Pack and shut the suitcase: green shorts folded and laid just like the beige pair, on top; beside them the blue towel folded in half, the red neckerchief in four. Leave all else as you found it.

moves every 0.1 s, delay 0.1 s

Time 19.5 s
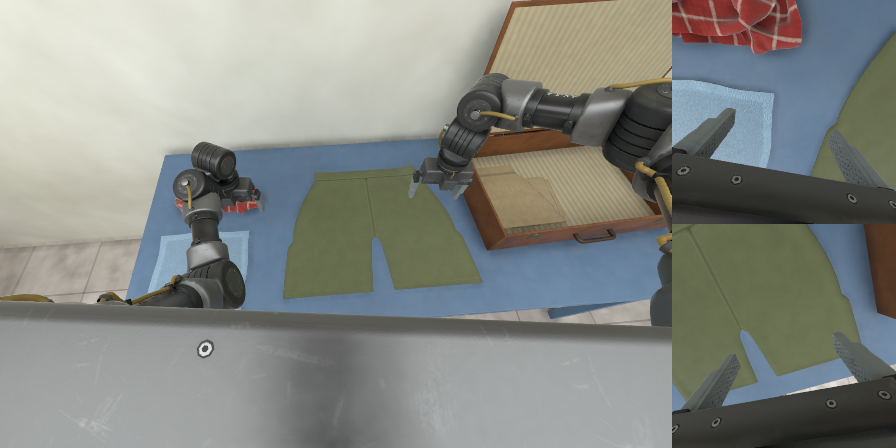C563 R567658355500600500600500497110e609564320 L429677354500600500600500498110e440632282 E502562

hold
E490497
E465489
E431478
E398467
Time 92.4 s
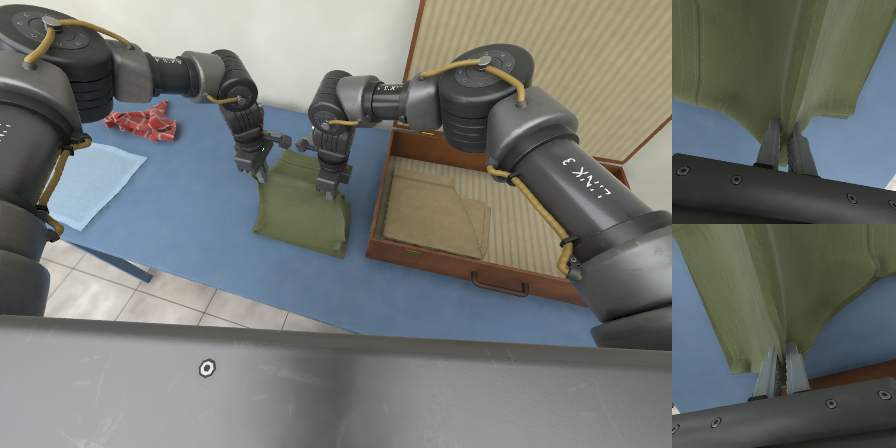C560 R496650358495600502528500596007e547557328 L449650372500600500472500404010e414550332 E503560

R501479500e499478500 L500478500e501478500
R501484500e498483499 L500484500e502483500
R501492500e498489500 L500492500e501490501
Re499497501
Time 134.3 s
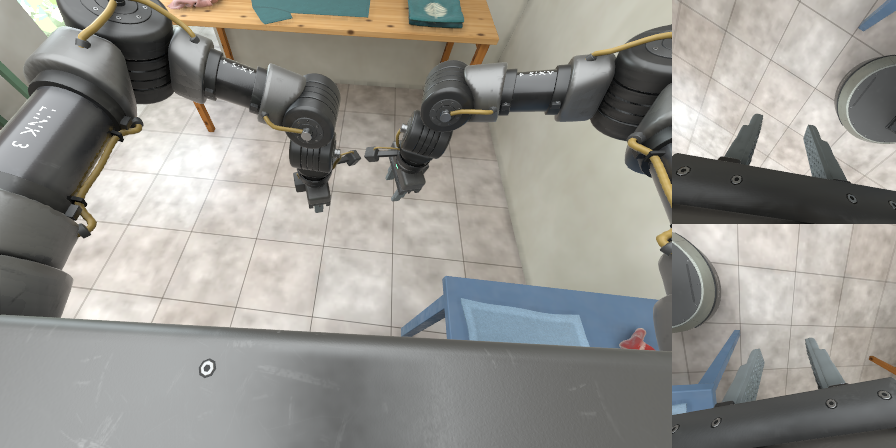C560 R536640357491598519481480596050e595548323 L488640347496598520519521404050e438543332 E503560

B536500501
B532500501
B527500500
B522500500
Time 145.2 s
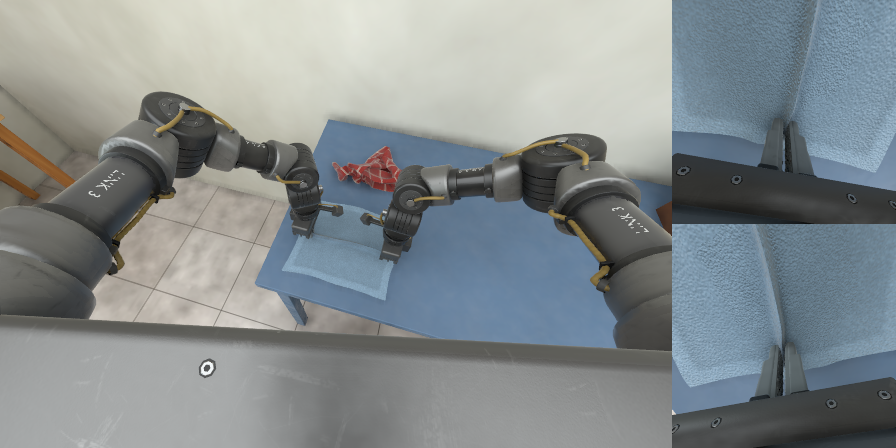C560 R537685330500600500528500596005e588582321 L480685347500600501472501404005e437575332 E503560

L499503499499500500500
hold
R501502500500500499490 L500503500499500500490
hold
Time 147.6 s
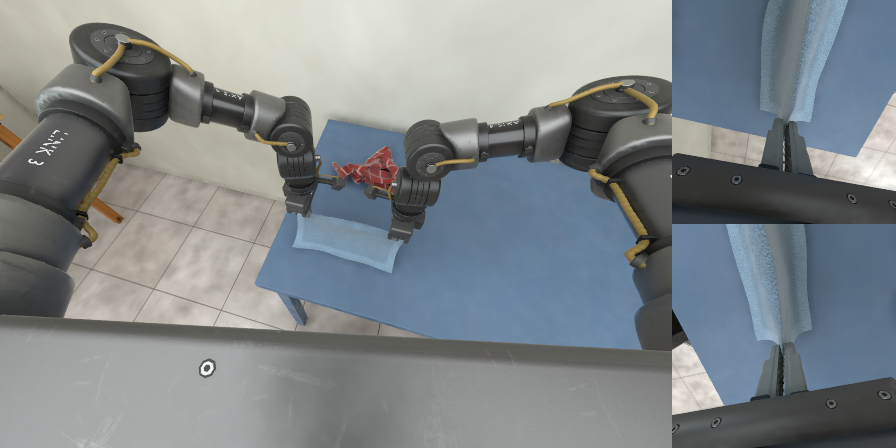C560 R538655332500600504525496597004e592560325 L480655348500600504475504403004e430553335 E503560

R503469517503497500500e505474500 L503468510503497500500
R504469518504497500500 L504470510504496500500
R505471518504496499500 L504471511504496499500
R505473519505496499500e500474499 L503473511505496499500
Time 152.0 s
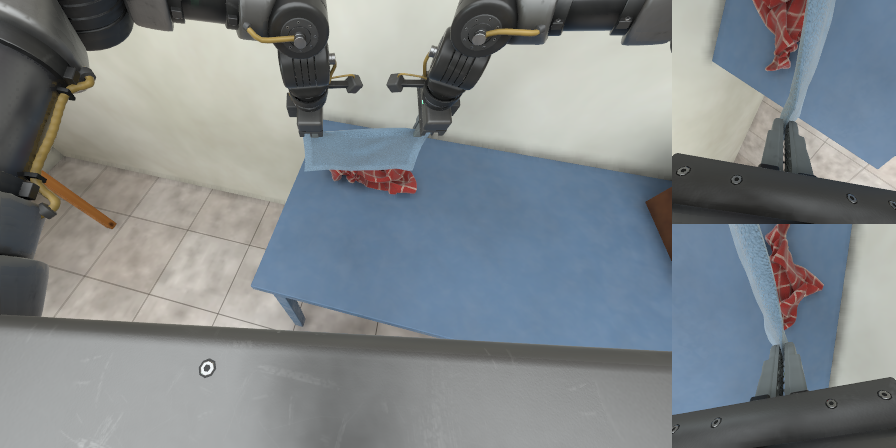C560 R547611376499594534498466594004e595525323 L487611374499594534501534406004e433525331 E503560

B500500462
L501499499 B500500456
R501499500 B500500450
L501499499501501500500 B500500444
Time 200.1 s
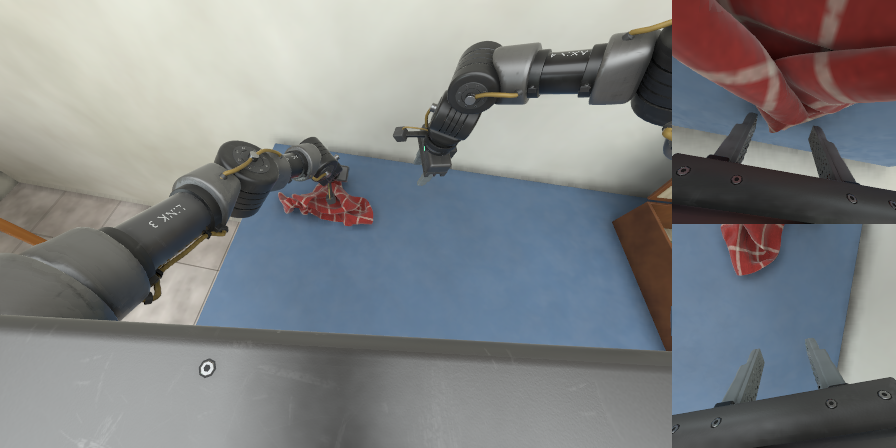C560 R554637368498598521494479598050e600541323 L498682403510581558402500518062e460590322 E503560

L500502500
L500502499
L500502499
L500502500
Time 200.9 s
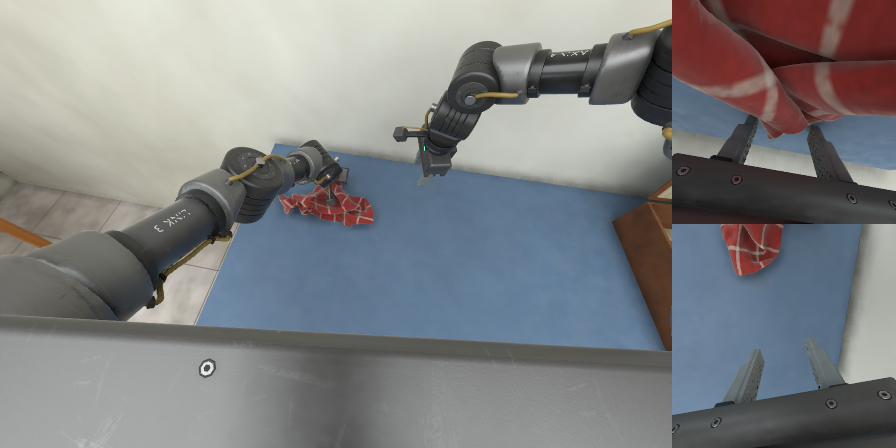C560 R554637368498598521494479598050e600541323 L498684403510581558402500518053e462591320 E503560

L500500500500500500492
L500501500
L500502500500500500497
L500502500
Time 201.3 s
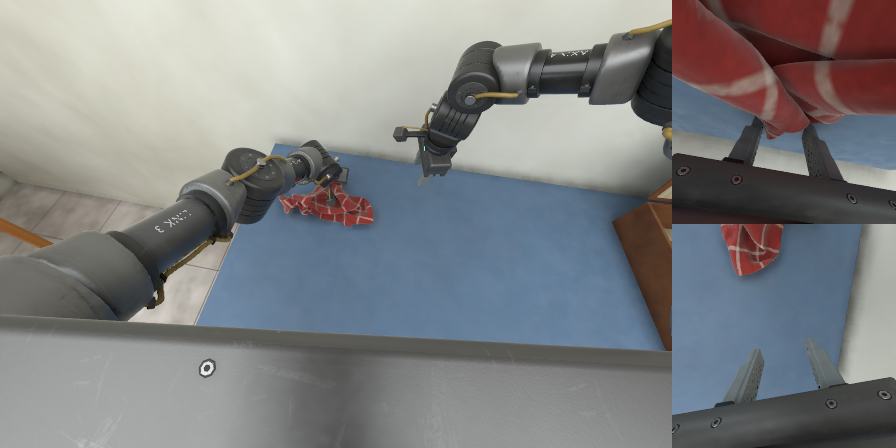C560 R554637368498598521494479598050e600541323 L498684404510581558402500518042e463592320 E503560

hold
hold
L500502499500500500494
hold
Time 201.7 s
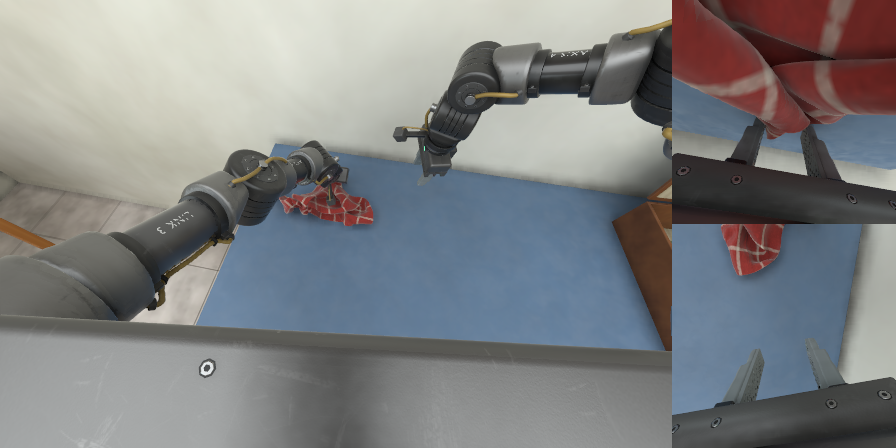C560 R554637368498598521494479598050e600541324 L498684404510581558402500517036e463592320 E503560

L500502499499500500497
hold
L501502499500500499494
hold
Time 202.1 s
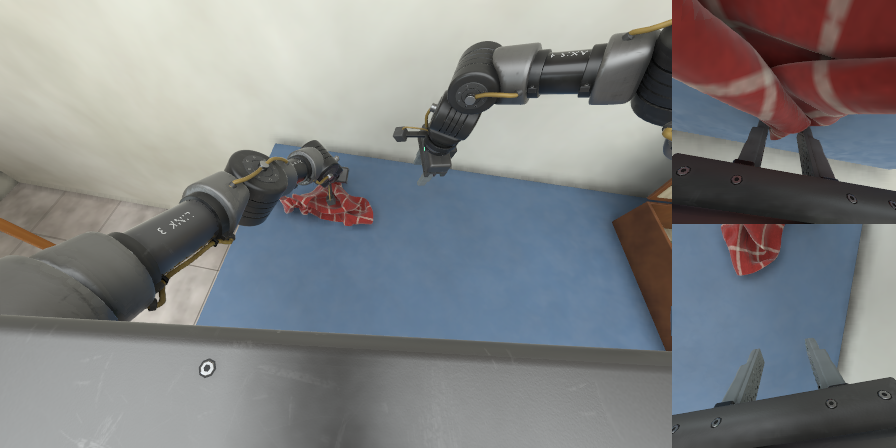C560 R554637368498598521494479598050e600541324 L498684404510581558402500517028e463592320 E503560

L500503499499500500497
L500502499499500500500
L501502499499500500493
hold
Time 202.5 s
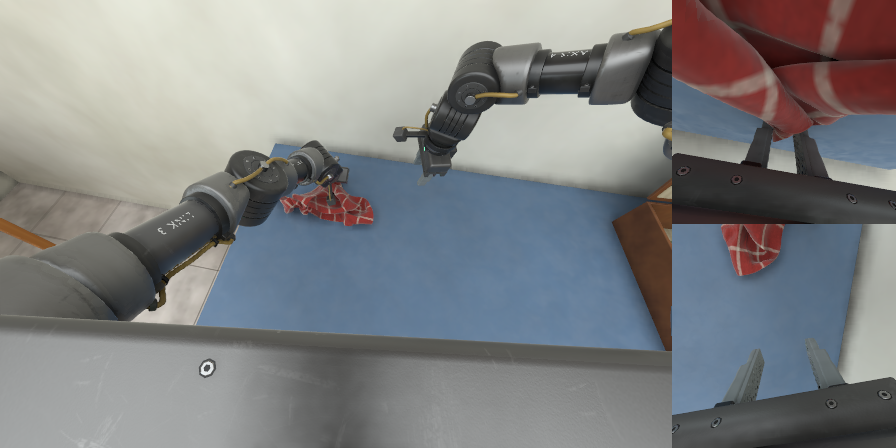C560 R554637368498598521494479598050e600541324 L498684404510581558401500517019e464592320 E503560

hold
hold
L500502498500501500492
hold
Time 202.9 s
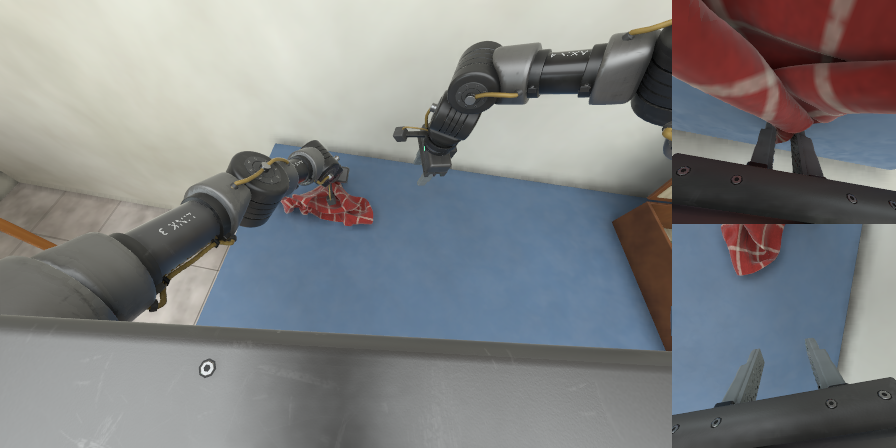C560 R554637368498598521494479598050e600541324 L498684404510581558401500517011e464593319 E503560

L499503499500500500497
hold
L499502499
L500502499499500500495
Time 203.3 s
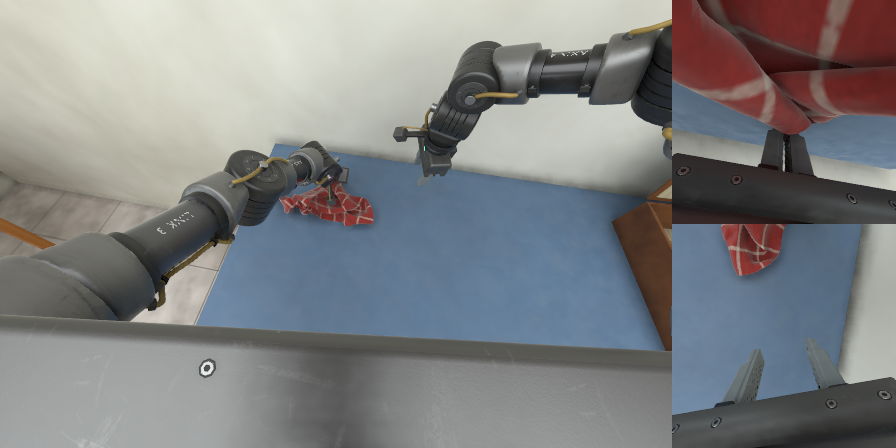C560 R554637368498598521494479598050e600541324 L498684404510580559402500518005e463592320 E503560

hold
hold
hold
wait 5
L499498499
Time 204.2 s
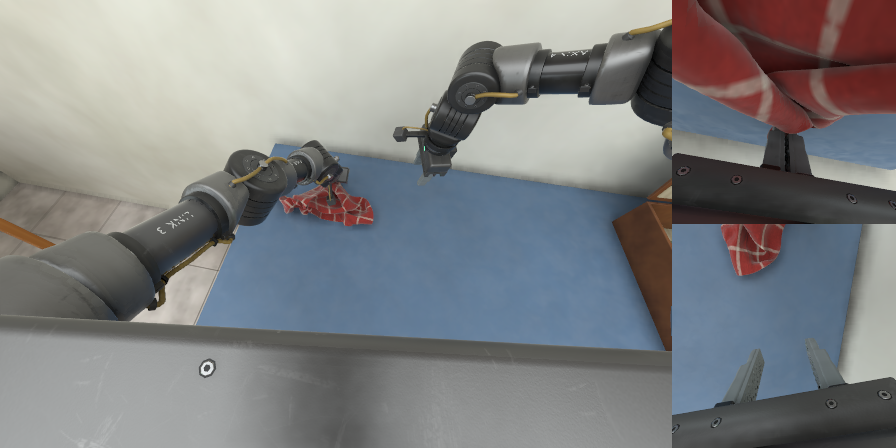C560 R554637368498598521494479598050e600541324 L498684404510581558402500518002e464592320 E503560

L499492498500500500500
L499483498
L499476497
L499469496501500499500
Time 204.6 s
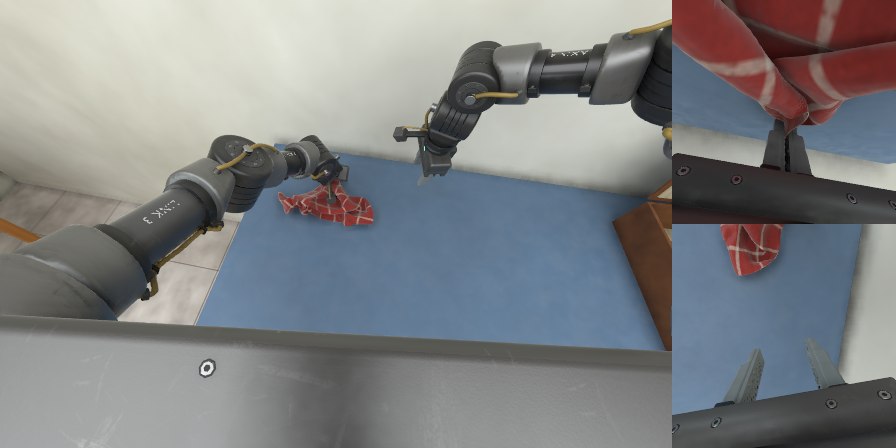C560 R554637367498598521494479598050e600541323 L498680403510581558402500517002e458588323 E503560

L500466494
L500465494501500500500
L500465494
L500466494
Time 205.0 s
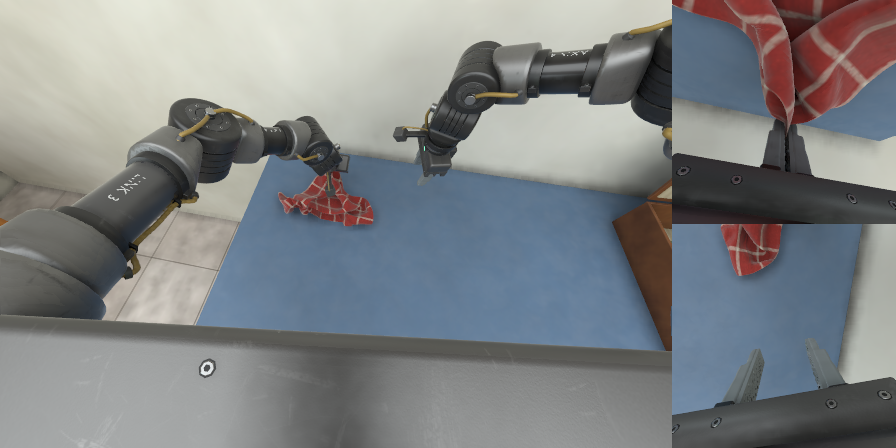C560 R554637368498598521494479598050e600541323 L498664400511579560402500518002e446573331 E503560

L501467493501500500500
L500466493
L500466493501500499500
L500465493502500499500e488473505
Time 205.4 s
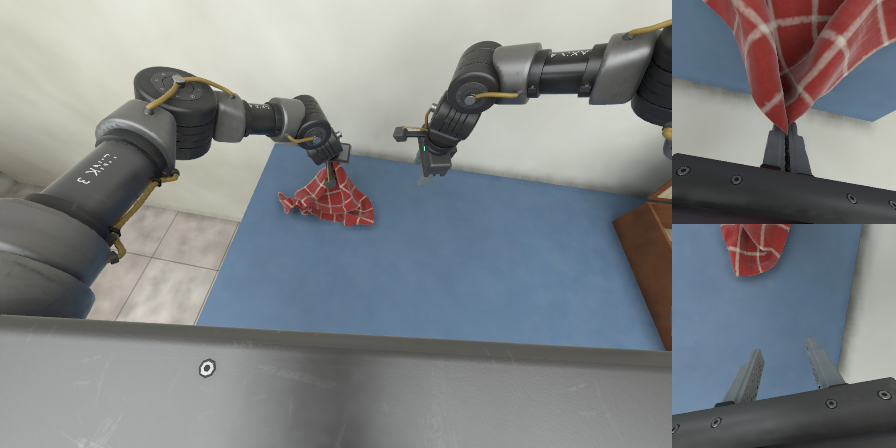C560 R554637368498598521494479598050e600541323 L498652398511579561402500518002e441566333 E503560

L500466492503500499500
L500466491503500500500
L501467491503500500500
L501467490503500500500
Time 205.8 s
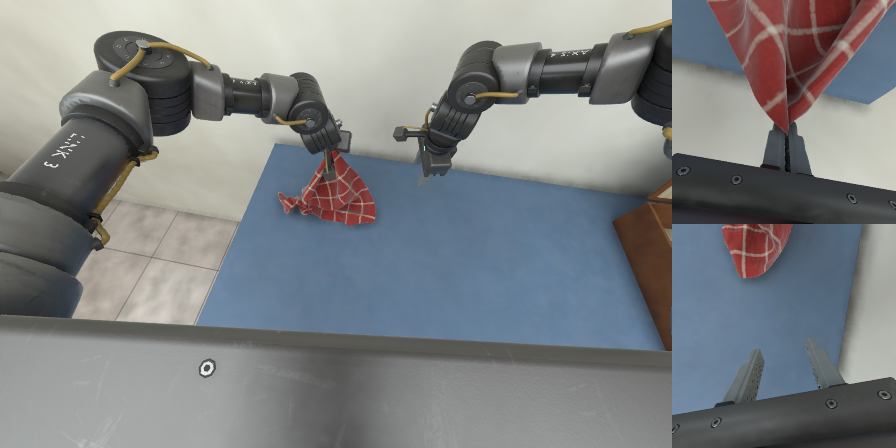C560 R554637368498598521494479598050e600541323 L498638394512576564402500518002e437556335 E503560

L500466490503500499500
L500467490
L501466490502500500500
L501466489503500500500
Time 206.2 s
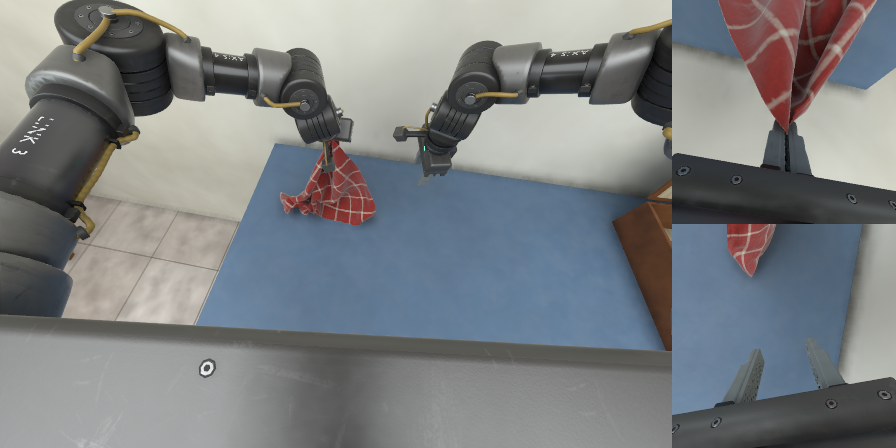C560 R554637368498598521494479598050e600541323 L498622390512573567402500518002e433545335 E503560

L501467488504500499500
L501467488503500499500
L501466489503500500500e501474497
L500466489503500500500
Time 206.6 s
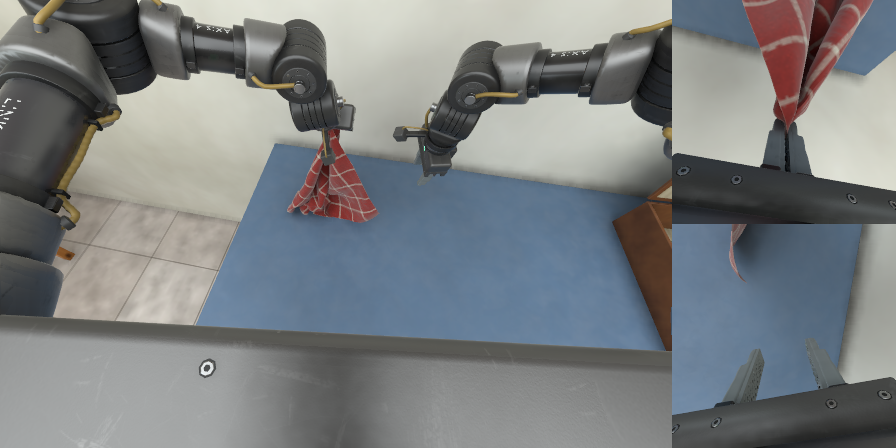C560 R554637368498598521494479598050e600541323 L499610386513570570402501518002e432539334 E503560

L501466489503500500500
L501466489503499500500
L502466490503499499500e505468493
L502466490503500499500e507458489
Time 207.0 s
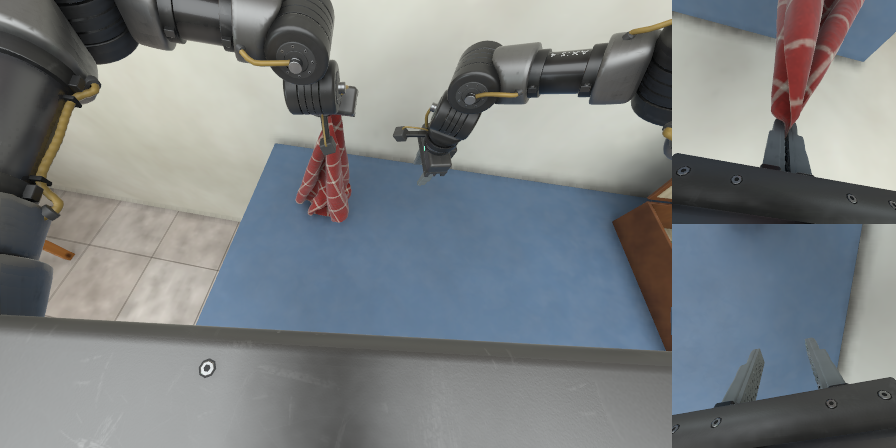C560 R554637368498598521494479598050e600541323 L499594381514566574402500518002e433526332 E503560

L501467490502500500500e508455486
L501466489502500500500e506461486
L501465489503500499500e506463485
L501467490503500499500e506463483
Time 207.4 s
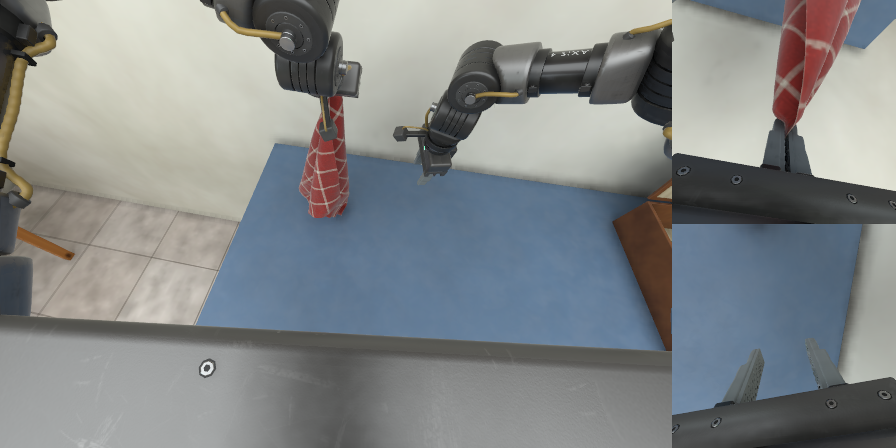C560 R554637368498598521494479598050e600541323 L500582377514564576402500518002e435512328 E503560

L501466490503500500500
L501466489503500500500e503470483
L502466489503500499500e504467479
L502469491503500499500e503470479
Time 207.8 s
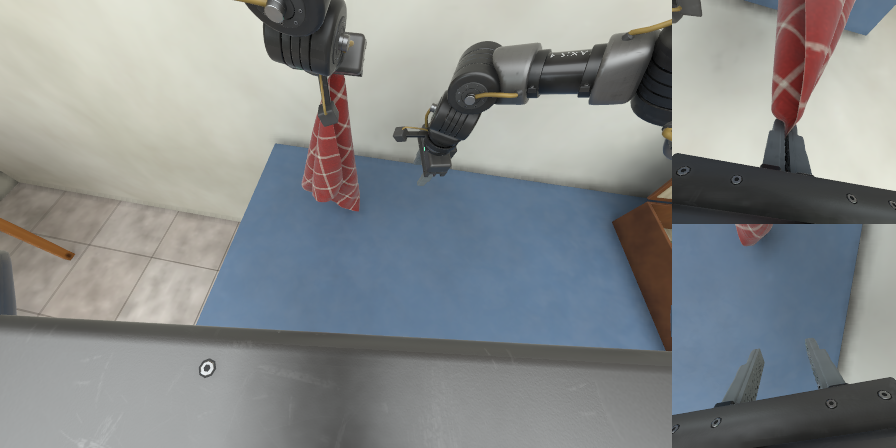C560 R554637368498598520494479598050e600541323 L500569373515560579402500518002e437499321 E503560

L501474492
L500479494501500500500
L500486496501500500500
L500493498
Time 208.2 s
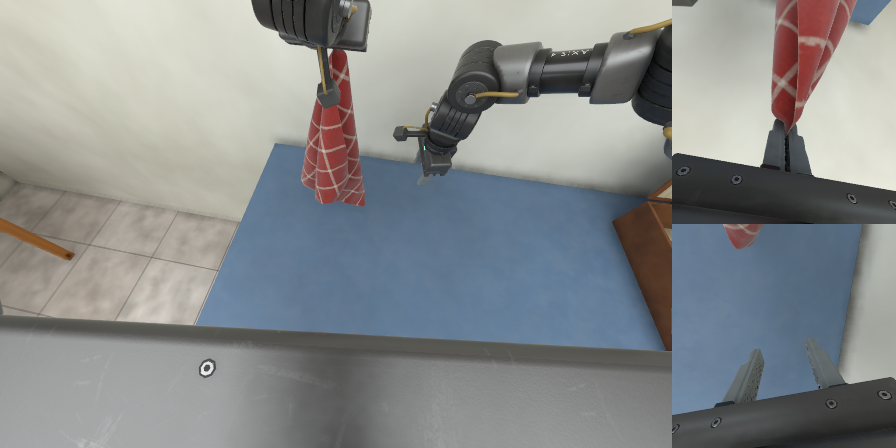C560 R554637368498598521494479598050e600541324 L501558370515558580402500518002e437489315 E503560

hold
hold
hold
hold
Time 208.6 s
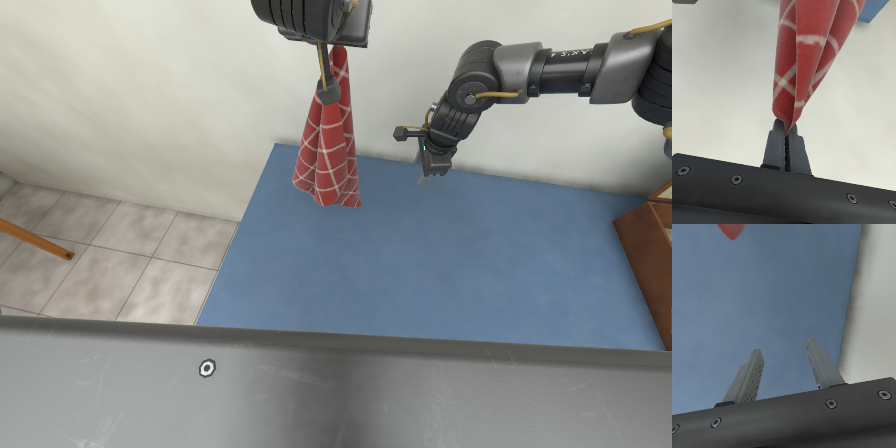C560 R554637368498598521494479598050e600541323 L501557369515558580402500518002e437488314 E503560

R500496500e500496500 L500496500e502496500
R500490500e500490500 L500490500e502489500
R500482500e500482500 L500482500e501481500
R500476499e500477500 L500476499e500477499
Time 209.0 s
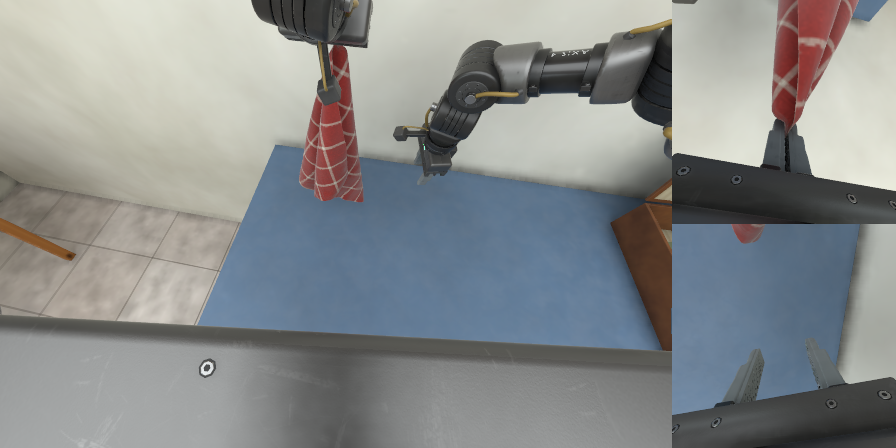C560 R554637368498598521494479598050e600542323 L501557370515558580402500518002e437489313 E503560

R500470499e501473499 L500470499e499475498
R500473499e500475500 L500473499e499476499
R499476500e500477500 L500476500e500477500
R499479500e499478500 L500478500e501478500
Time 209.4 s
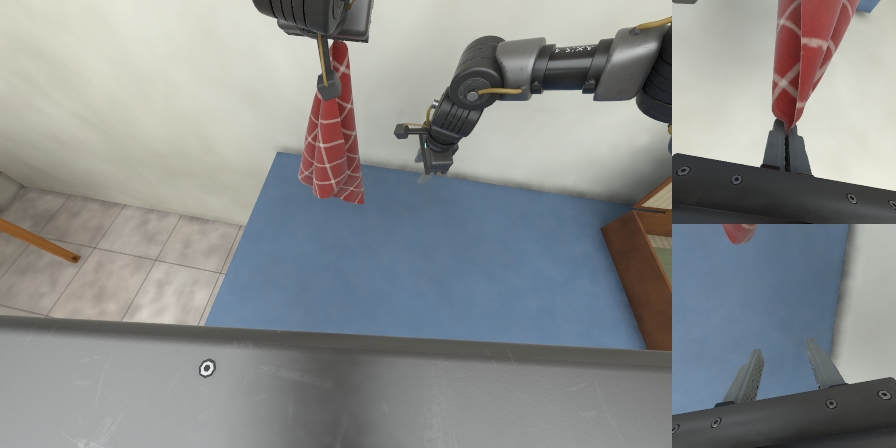C560 R554636368498598521494479598050e601540323 L501556370515558580402500518002e437487313 E503560

R500478501e500477500 L500477500e500478500
R500478500e500478500 L500478500e501478500
R500477499e500478500 L499478500e501478500
R500480499e500480500 L499481500e502479501
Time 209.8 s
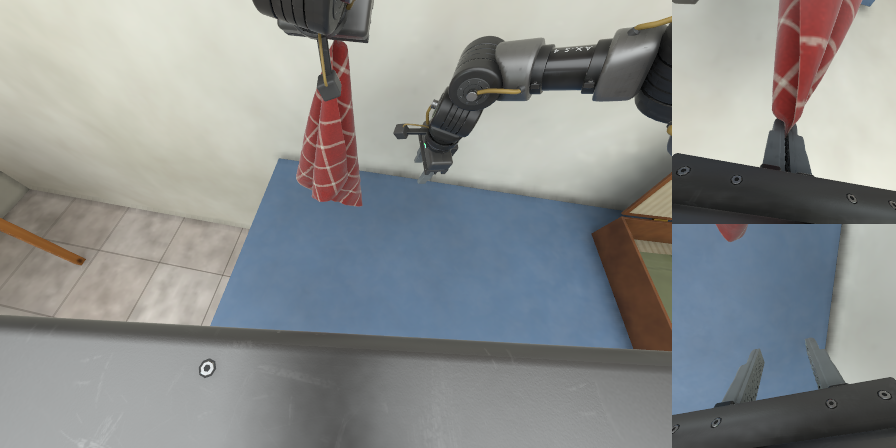C560 R554635368498598521494479598050e600540323 L501556370515558580402500518002e437487313 E503560

R500487500e499485501 L500487499e502484503
hold
hold
hold
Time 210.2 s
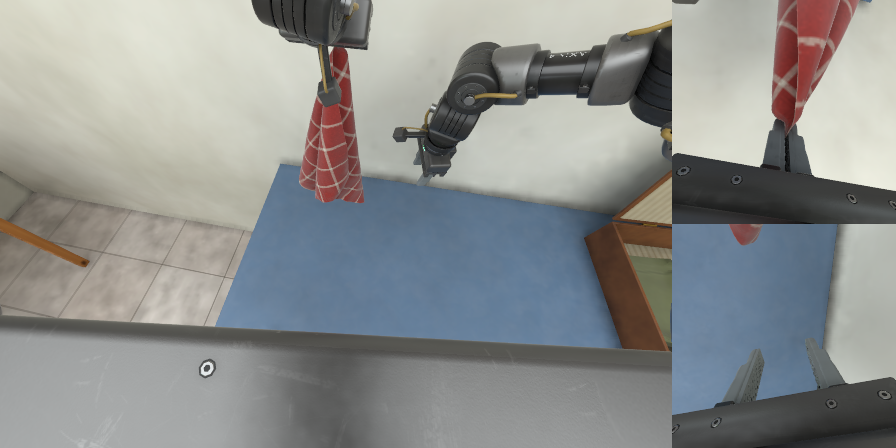C560 R554638368498598520494479598050e600542324 L501558370515558580402500518002e438488314 E503560

hold
hold
R500499499
hold
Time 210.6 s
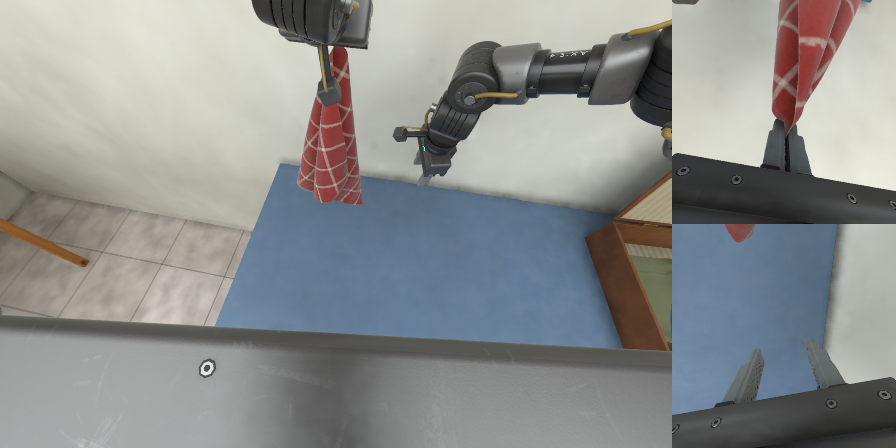C560 R554637368498598521494479598050e600541323 L501558370515558580402500518002e438488314 E503560

hold
hold
hold
hold
